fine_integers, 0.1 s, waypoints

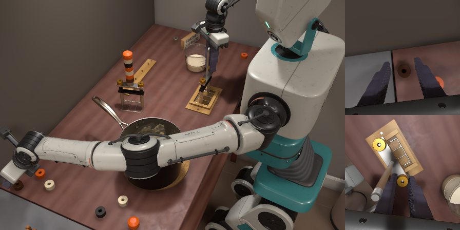R 366 -134 135, 0 0 -100, 85 -53 0, 21. L 661 595 52, 56 8 -83, 14 -99 0, 48. Base. Camera -90 881 941, 38 -61 -69, -85 -53 0
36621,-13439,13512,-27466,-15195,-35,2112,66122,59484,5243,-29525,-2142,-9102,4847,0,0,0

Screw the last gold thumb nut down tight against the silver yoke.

36595,-13433,13531,-31328,-2076,24,10,66120,59514,5245,-29581,-2038,-9154,4847,-4,-13,-12
